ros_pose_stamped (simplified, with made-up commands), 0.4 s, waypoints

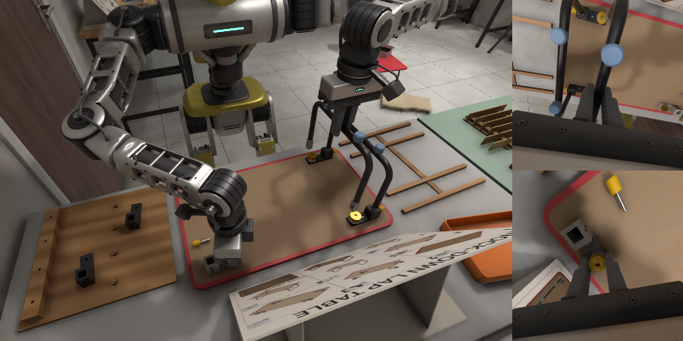R 524 -103 39, 0 0 -100, -97 26 0, 23. L 396 175 217, 0 0 -100, 6 -100 0, 13. Base. Camera 813 -124 591, -67 17 -72, 27 96 -2
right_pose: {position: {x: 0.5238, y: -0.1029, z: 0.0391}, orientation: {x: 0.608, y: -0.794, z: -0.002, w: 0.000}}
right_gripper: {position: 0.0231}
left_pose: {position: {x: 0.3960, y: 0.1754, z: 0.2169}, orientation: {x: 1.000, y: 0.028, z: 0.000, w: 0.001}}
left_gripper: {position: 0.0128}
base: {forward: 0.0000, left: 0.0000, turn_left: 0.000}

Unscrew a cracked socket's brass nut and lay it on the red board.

right_pose: {position: {x: 0.5241, y: -0.1032, z: 0.0393}, orientation: {x: 0.809, y: -0.588, z: -0.002, w: -0.002}}
right_gripper: {position: 0.0000}
left_pose: {position: {x: 0.3960, y: 0.1754, z: 0.2174}, orientation: {x: 1.000, y: 0.028, z: 0.000, w: 0.001}}
left_gripper: {position: 0.0000}
